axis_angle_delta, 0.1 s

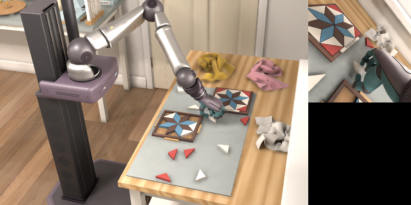R 590 72 21, -5 -1 -100, 97 25 -5, 14, tips 17 26 106, 17 67 108, 7 43 69, -10 41 61, -21 40 55. Base. Camera 891 -1338 1123, -30 76 -57, 94 32 -7

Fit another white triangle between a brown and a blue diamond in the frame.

position: -1.0 -0.3 1.6; rotation: 0.17 -0.44 0.88 5.1; gripper: 1.2; thumb: 0.0 0.1 -0.1; index: 0.0 -0.3 -0.1; middle: 0.0 0.0 0.0; ring: 0.0 0.0 0.0; little: 0.0 0.0 0.0
